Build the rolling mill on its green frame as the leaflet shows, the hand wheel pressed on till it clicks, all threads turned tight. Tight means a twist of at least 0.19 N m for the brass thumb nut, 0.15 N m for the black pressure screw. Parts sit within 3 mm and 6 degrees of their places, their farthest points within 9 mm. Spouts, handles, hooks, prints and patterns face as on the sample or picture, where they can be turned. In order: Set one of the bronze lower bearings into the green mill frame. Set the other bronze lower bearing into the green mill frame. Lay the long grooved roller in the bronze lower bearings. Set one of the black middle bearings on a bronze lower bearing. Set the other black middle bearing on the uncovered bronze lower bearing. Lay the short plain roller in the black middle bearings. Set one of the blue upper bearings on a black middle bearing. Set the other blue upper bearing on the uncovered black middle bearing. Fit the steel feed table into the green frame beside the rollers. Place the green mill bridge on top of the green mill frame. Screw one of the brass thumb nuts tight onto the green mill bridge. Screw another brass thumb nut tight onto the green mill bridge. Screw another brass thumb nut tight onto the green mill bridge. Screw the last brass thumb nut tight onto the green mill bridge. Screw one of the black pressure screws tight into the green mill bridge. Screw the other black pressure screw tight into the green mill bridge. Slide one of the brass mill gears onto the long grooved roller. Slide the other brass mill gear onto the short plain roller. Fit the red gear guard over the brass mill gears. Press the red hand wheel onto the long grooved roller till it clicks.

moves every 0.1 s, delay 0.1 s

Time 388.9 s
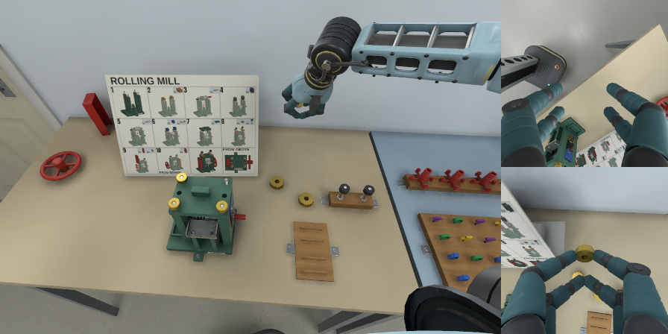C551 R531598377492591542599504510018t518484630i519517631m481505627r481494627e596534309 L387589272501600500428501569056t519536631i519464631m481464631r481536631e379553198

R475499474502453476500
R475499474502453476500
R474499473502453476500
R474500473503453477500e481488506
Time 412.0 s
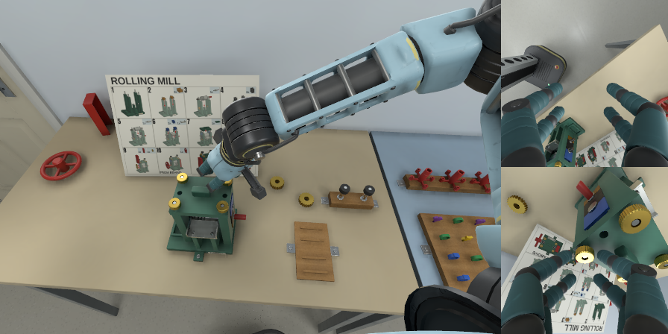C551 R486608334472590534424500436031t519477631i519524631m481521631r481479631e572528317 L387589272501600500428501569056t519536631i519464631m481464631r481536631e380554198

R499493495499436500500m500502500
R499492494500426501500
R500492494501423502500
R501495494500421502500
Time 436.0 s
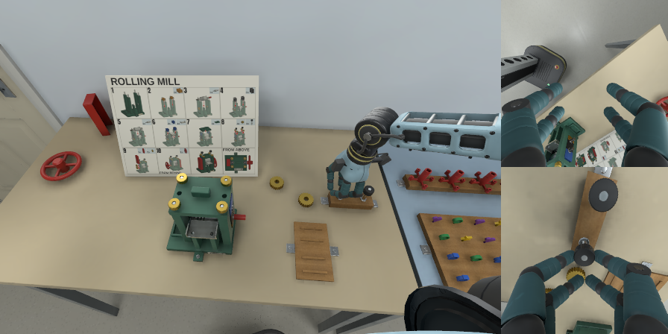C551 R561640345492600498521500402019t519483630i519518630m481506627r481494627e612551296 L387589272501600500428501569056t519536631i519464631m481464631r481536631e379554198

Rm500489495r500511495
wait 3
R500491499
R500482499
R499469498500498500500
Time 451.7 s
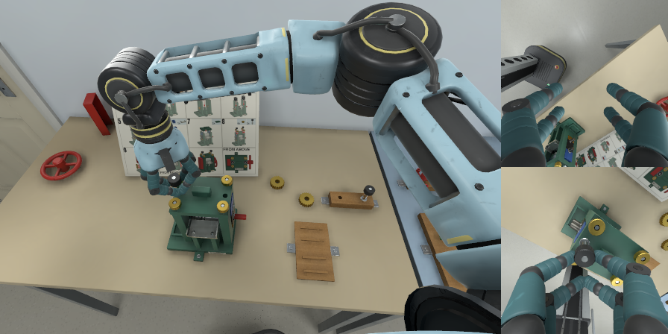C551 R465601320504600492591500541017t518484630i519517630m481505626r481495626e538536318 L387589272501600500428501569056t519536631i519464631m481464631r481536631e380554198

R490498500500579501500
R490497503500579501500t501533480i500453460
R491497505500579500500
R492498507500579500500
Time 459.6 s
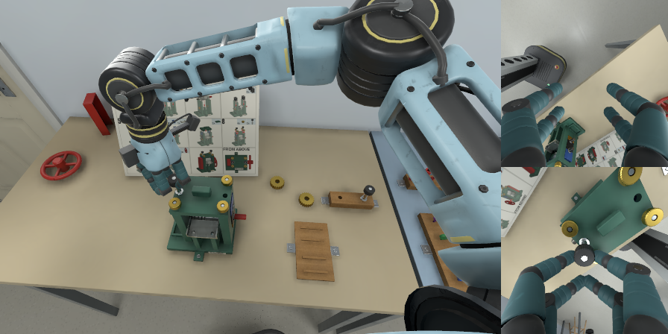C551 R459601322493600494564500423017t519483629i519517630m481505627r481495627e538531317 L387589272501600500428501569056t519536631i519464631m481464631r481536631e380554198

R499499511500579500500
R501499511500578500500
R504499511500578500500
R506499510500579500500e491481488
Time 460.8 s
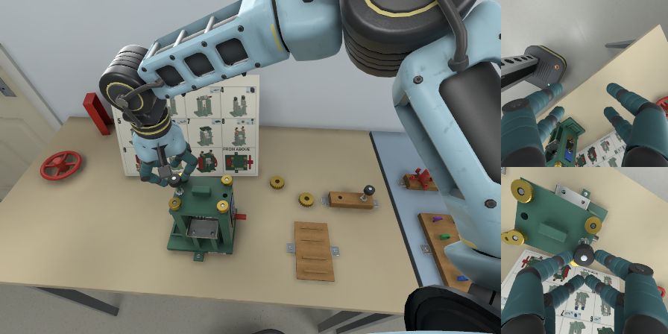C551 R461601329496600507407499463026t519479630i519521630m481509627r481491627e533519310 L387589272501600500428501569056t519536631i519464631m481464631r481536631e380554198

Rt500498501i500503501m500513503r500487503
R501499499501496500500
R499499498501476500500m500505501r500495501
R496499495500453500500
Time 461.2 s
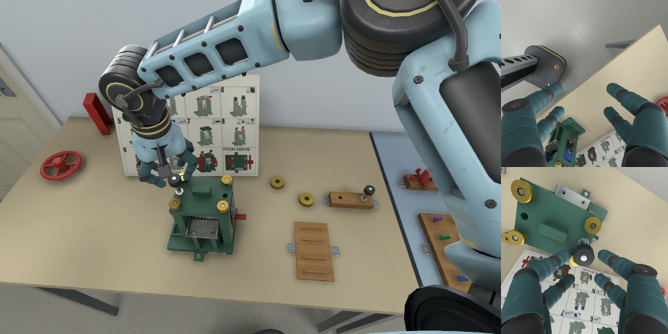C551 R461601329496600508408500461034t519475631i519525631m481522631r481478631e533519309 L387589272501600500428501569056t519536631i519464631m481464631r481536631e380554198

R494500493500435500500
R494500491500426500500
R496500490500423501500
R498499488500422501500
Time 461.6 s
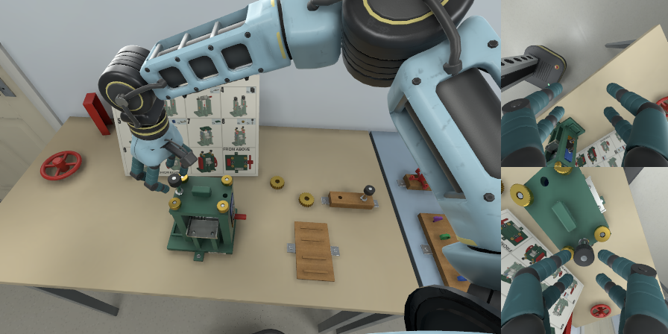C551 R459601326493600503453500412033t519476631i519525631m481524631r481476631e535523312 L387589272501600500428501569056t519536631i519464631m481464631r481536631e380554198

R501499487500421501500
R503499488501421501500
R506499488501421501500
R508500490500422501500
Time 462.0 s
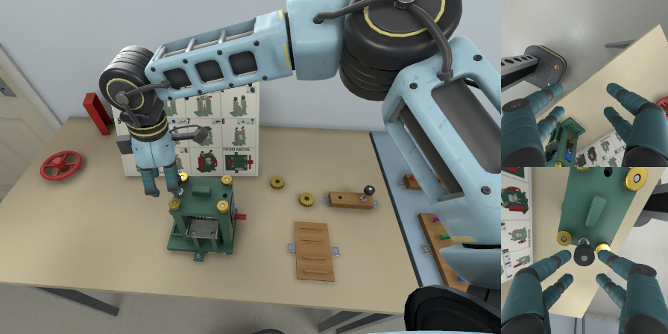C551 R458600323492600497536500407033t519476631i519525631m481524631r481476631e537529316 L387589272501600500428501569056t519536631i519464631m481464631r481536631e380554198

R510500491500422500500e501512504
R511500493500422500500e500511503
R512499495500421500500e499509502
R512500497500421501500
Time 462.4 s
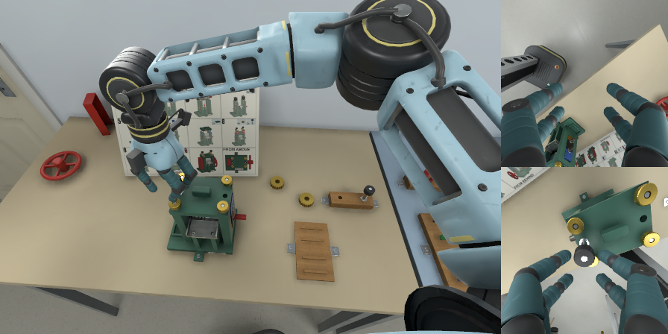C551 R461601320497600492594500466033t519476631i519525631m481524631r481476631e538533317 L387589272501600500428501569056t519536631i519464631m481464631r481536631e380554198

R513500500500421501500
R513500503500421501500
R512499505500421500500
R510499507500422500500
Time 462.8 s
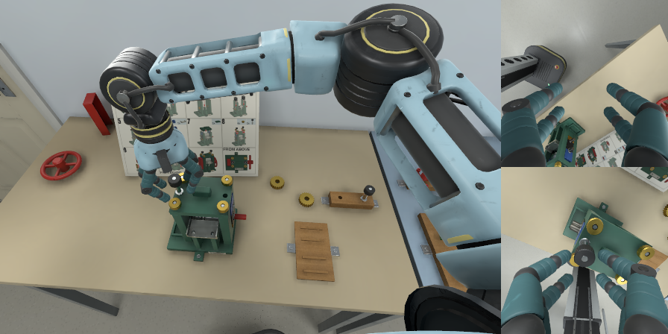C551 R465601321504600492587501550033t519476631i519525631m481524631r481476631e539536318 L387589272501600500428501569056t519536631i519464631m481464631r481536631e380554198

R508499509500422500500
R506500510501422500500e498502500
R504499511501421500500
R501500510501421500500
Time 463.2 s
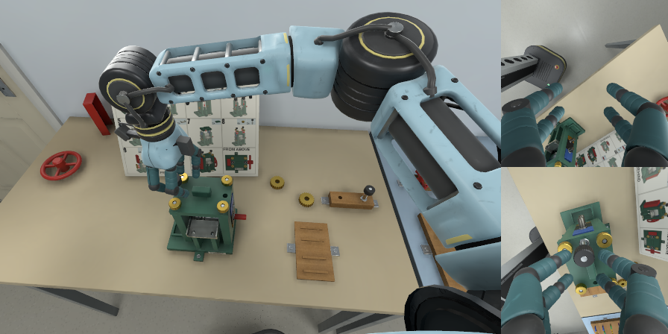C551 R467601324508600498519500598033t519476631i519525631m481524631r481476631e539538319 L387589272501600500428501569056t519536631i519464631m481464631r481536631e380554198

R499499510500421500500
R496500509500421500500
R495500508500421500500
R493500507500425500500t500506500i500493500m500495500r500505500
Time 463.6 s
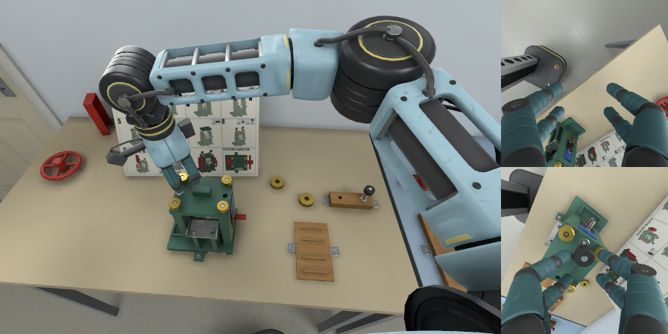C551 R466601327507600505438500578033t519476631i519525631m481524631r481476631e539539319 L387589272501600500428501569056t519536631i519464631m481464631r481536631e380554198

R495499504500446500500i500495499m500496500r500504500
R497499502500469500500t500510497i500484495m500485496r500515496
Rt500504500i500495500m500496500r500504500
Rt500499501i500501501m500497501r500503501
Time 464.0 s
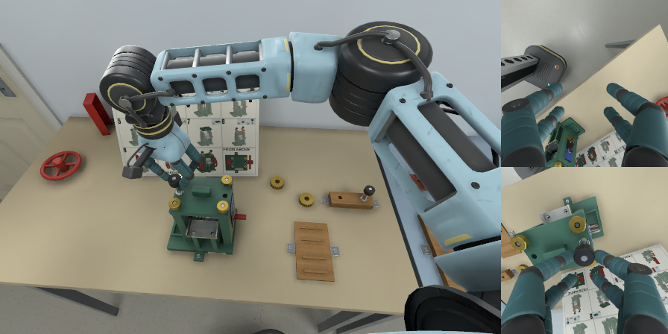C551 R464601329503600508405500532020t519481630i519518630m481516630r481484630e539540319 L387589272501600500428501569056t519536631i519464631m481464631r481536631e380554198

Rm500499502r500501502
Rm500497501r500503501
Rt500513495i500481493m500484493r500516493
Rt500527487i500462479m500467479r500533479
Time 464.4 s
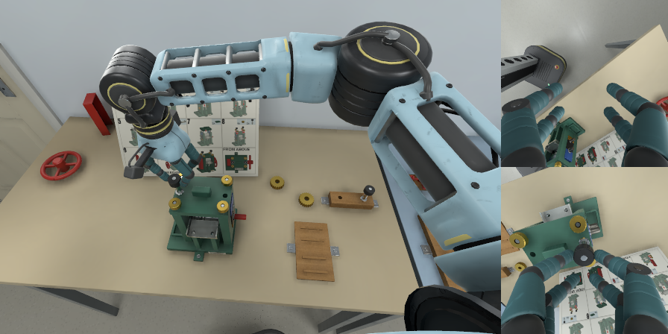C551 R464601329503600508405500530023t519480632i519519631m481513631r481487631e539540319 L387589272501600500428501569056t519536631i519464631m481464631r481536631e380554198

Rt500536476i500452460m500458462r500542462
Rt500535478m500465468r500535468
Rt500535478i500452460m500465468r500535468
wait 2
R505499497500524500500
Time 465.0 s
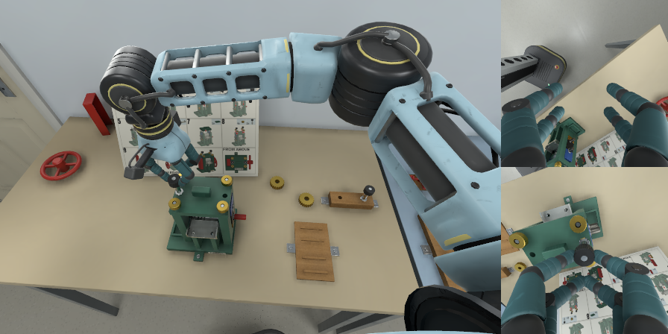C551 R464601329503600508405500530017t519483630i519516631m481505627r481495627e539540319 L387589272501600500428501569056t519536631i519464631m481464631r481536631e380554198

R507499495500548500500
R509499493500567500500e498493498
R509499491500574500500
R507499489500577500500
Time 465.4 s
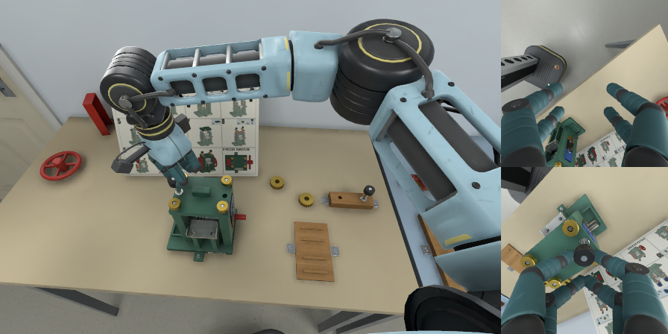C551 R466601328506600506430500572017t519483630i519516631m481505627r481495627e539540319 L387589271501600500428501569056t519536631i519464631m481464631r481536631e380554198

R505499488500578500500
R502499487500579500500
R499499487499579500500
R497499488499579500500
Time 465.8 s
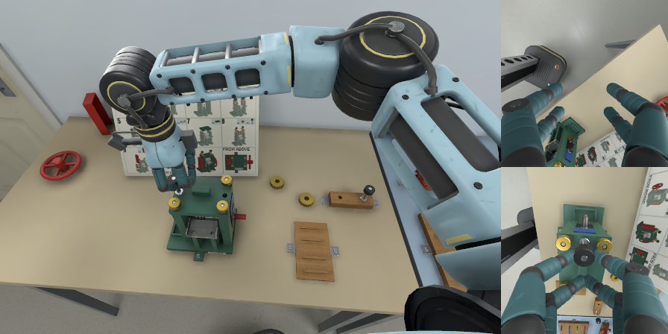C551 R467601324508600500508500600017t519483630i519516631m481505627r481495627e539538319 L387588272501600500428501569056t519536631i519464631m481464631r481536631e380554198

R495499489499579500500
R493499491499579500500e498495499
R491499493500579500500e498492498
R490499495500579500500e498492498
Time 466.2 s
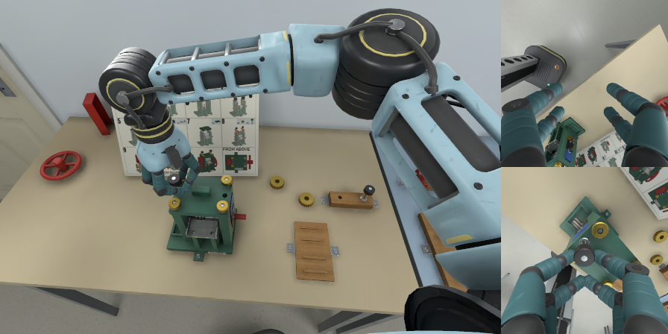C551 R465601321505600493581500559017t519483630i519516631m481505627r481495627e539537318 L387589272501600500428501569056t519536631i519464631m481464631r481536631e380554198

R489499498500579500500e498491497
R489499500500579500500
R490499503500578500500
R491499505500578501500
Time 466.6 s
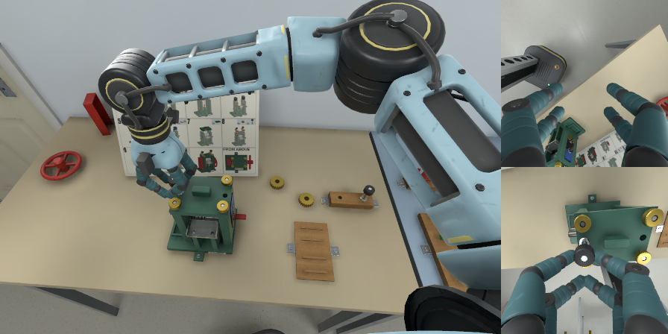C551 R462601320498600491597500477017t519483630i519516631m481505627r481495627e538534318 L387589272501600500428501569056t519536631i519464631m481464631r481536631e380554198

R492499507500578501500
R494499509500579501500
R496499510500579500500
R499499511500579500500t499534479i500452459e494483492
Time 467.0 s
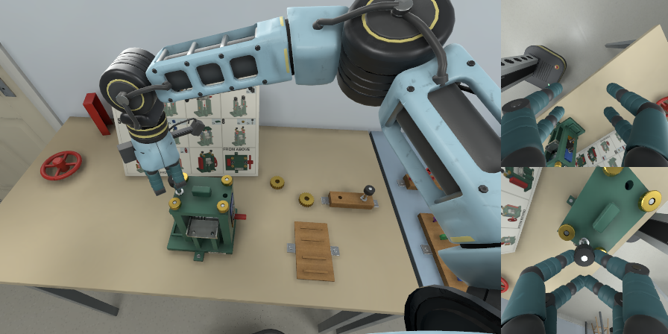C551 R459601322492600496546500411017t519483630i519516631m481505627r481495627e538531316 L387589272501600500428501569056t519536631i519464631m481464631r481536631e380554198

R501499511500579500500
R504499511500579500500
R506499510500579500500
R508499509500578500500
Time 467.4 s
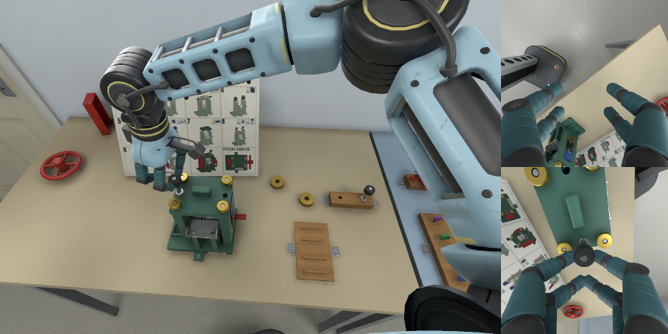C551 R458601326492600502462499407017t518483630i519516631m481505627r481495627e536525314 L387588272501600500428501569056t519536631i519464631m481464631r481536631e380554198

R509499507501574500500t501527486i500459472m500471478r500529478
R508498504501555500500t500510497i500484494m500489494r500511494
Rt500499500i500501500m500501500r500499500
Rt500497500i500503500m500503500r500497500
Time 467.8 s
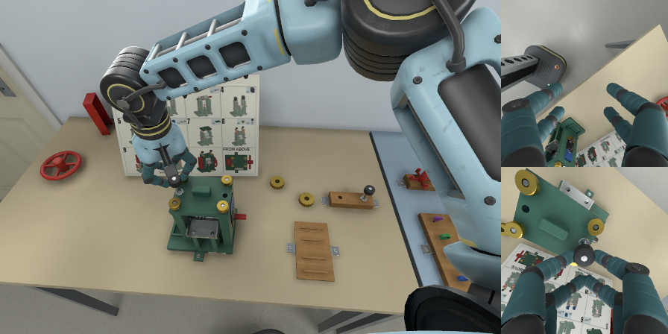C551 R461601329496600508410499456019t518482630i519517631m481505627r481495627e534520311 L387588272501600500428501569056t519536631i519464631m481464631r481536631e380554198

Rt500496500i500505500m500504500r500496500
Rt500493500i500506500m500512502r500488502
Rm500514503r500486503
Rt500498500m500513503r500487503
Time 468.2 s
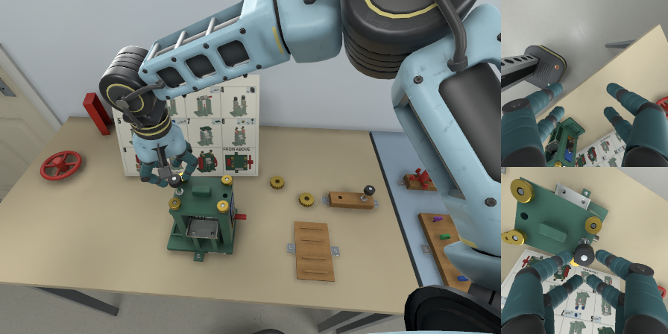C551 R461601329496600508407500463030t518476631i519523631m481513628r481487628e534519310 L387588272501600500428501569056t519536631i519464631m481464631r481536631e380554198

R501500499500497500500i500501500
R498500498500478500500m500505501r500495501
R496500496500456500500
R495499493500438500500
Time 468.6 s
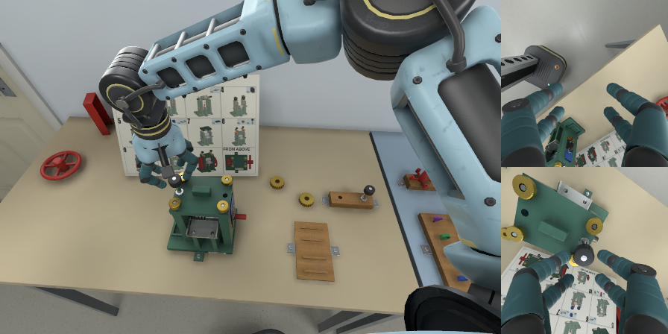C551 R460601329496600507412500452033t518475631i519525631m481523631r481477631e534520310 L387588272501600500428501569056t519536631i519464631m481464631r481536631e380554198

R495500491500430500500
R496499490500427501500
R498500489500426501500
R500500489500425501500
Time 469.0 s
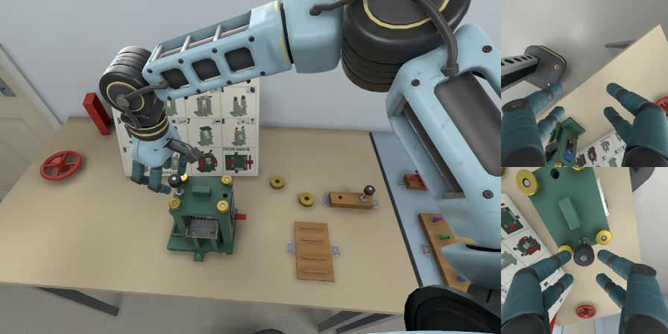C551 R458601326492600502468500405033t518475631i519524631m481524631r481476631e536525314 L387588272501600500428501569056t519536631i519464631m481464631r481536631e380554198

R503500488501425501500e503515507
R505499489501425501500e502514506
R506499489501426500500e501512504
R508500491500426500500e500513504
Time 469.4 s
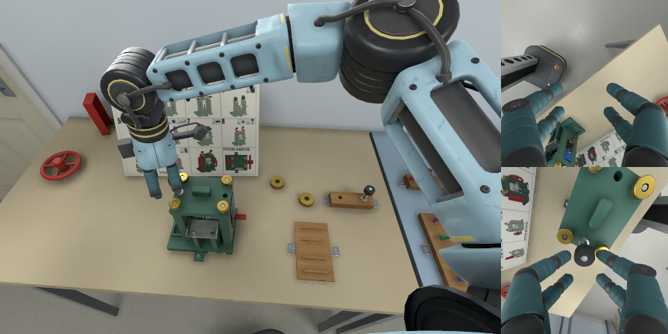C551 R459601322492600496548500412033t518475631i519525631m481524631r481476631e538530316 L387589272501600500428501569056t519536631i519464631m481464631r481536631e380554198

R510500492500426500500
R511500494500425500500
R512499496500425500500
R513499499500425500500
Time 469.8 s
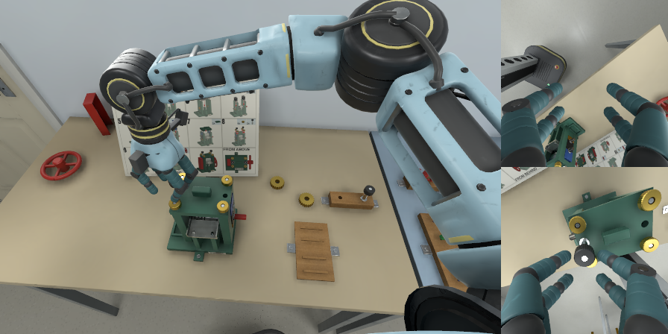C551 R462601320498600492597500474033t518475631i519525631m481524631r481476631e538534317 L387589272501600500428501569056t519536631i519464631m481464631r481536631e380554198

R512499501500426500500
R512500503500426501500
R511500505500426501500
R510500507500425500500
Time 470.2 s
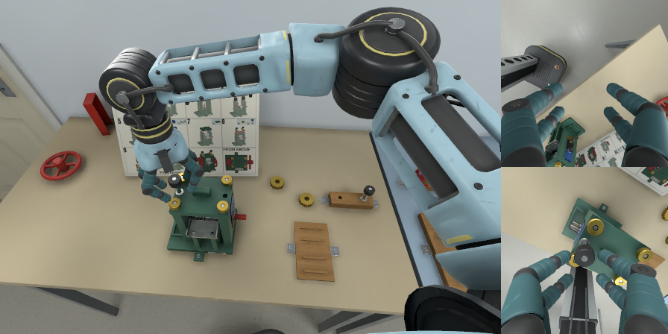C551 R465601321504600493585500553033t518475631i519525631m481524631r481476631e539537318 L387589272501600500428501569056t519536631i519464631m481464631r481536631e380554198

R508499508500425500500e498503500
R506499509500425500500e498502500
R503499510500425500500e498500499
R501500510500426500500
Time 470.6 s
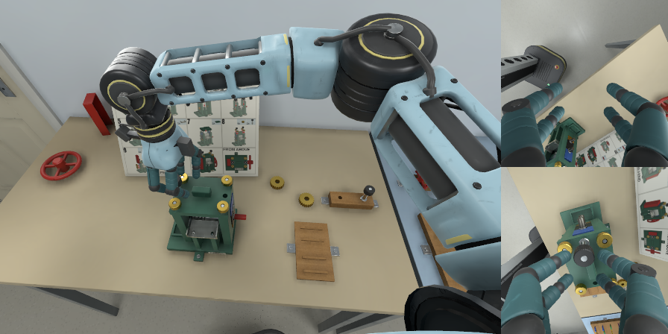C551 R467601324508600498519501598033t518475631i519525631m481524631r481476631e539538319 L387589272501600500428501569056t519536631i519464631m481464631r481536631e380554198

R500500510501429500500t500505501i500494500m500495501r500505501
R499499506500448500500t500511501i500488500m500489501r500511501
R500499503500470500500t500509500i500491500m500492500r500508500
Rt500509497i500485495m500485495r500514495
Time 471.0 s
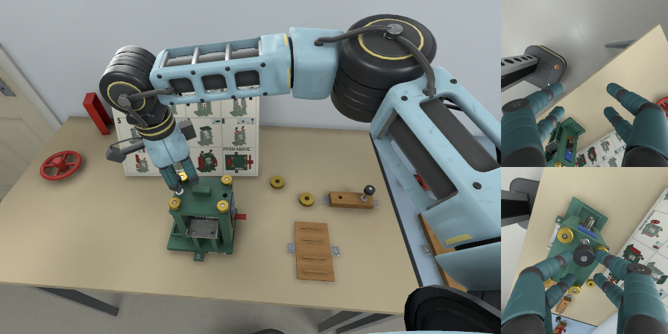C551 R467601327507600504452500588021t518481632i519519632m481518632r481482632e539538319 L387588272501600500428501569056t519536631i519464631m481464631r481536631e380554198

Rt500521489i500467481m500470482r500530482
Rt500532479i500454463m500459467r500541467
Rt500532479i500453462m500467471r500533471
Rt500535478i500452460m500466471r500534471
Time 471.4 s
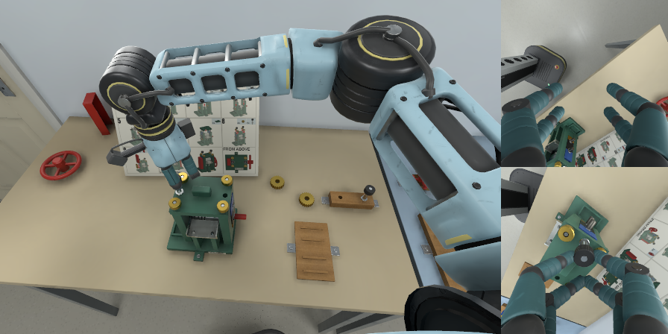C551 R467601327507600504446501584017t518483630i519516631m481505626r481495626e539539319 L387588272501600500428501569056t519536631i519464631m481464631r481536631e380554198

Rr500534471
hold
Ri500452459m500466470
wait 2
R503499496500523500500
R504499493500547500500
R504499490500565500500
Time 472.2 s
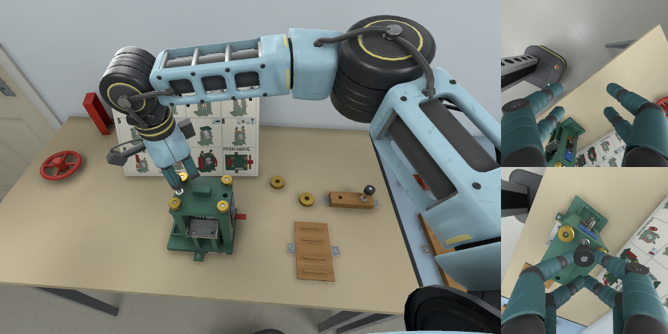C551 R467601327508600504450500587017t518483630i519516631m481504626r481495626e539539319 L387588272501600500428501569056t519536631i519464631m481464631r481536631e380554198

R502499488500573500500
R500499488500576500500
R498499488500577500500
R495499489499577500500e499493498
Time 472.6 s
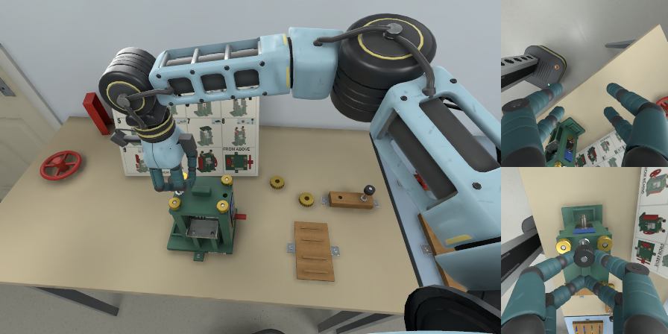C551 R467601323508600498522500598017t518483630i519516631m481504626r481495626e539538319 L387588272501600500428501569056t519536631i519464631m481464631r481536631e380554198

R493499491499577500500e499493498
R492499493500577500500
R491499495500573500500
R493499497500554500500
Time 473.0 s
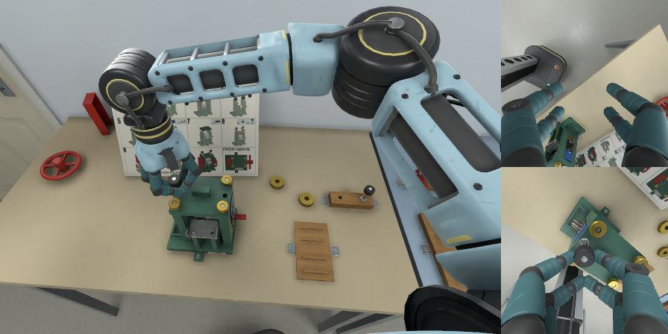C551 R465601321504600492587500549017t518483630i519516631m481504626r481495626e538536318 L387588271501600500428501569056t519536631i519464631m481464631r481536631e380554198

R497498498
R499498499500513501500
hold
hold
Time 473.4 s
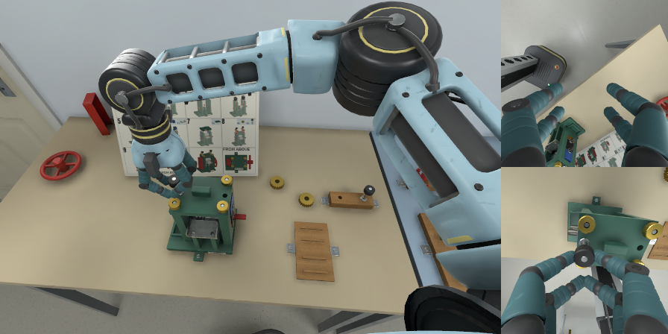C551 R463601320501600491600500504017t518483630i519516631m481504626r481495626e538535318 L387589271501600500428501569056t519536631i519464631m481464631r481536631e380554198

hold
R500499499500510500500
R498499499500520500500
R497499499500527500500
